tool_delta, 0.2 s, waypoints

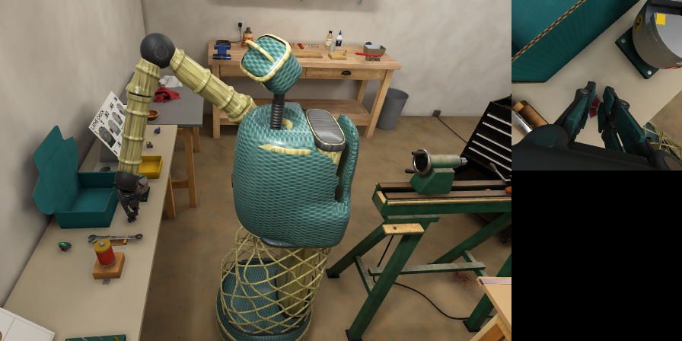R -480 1006 990, -17 96 22, 79 0 62, 16. Base. Camera 1054, 4 61 80, 100 -6 0

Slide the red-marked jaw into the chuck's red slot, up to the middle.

R502500495500500500484 B500500500
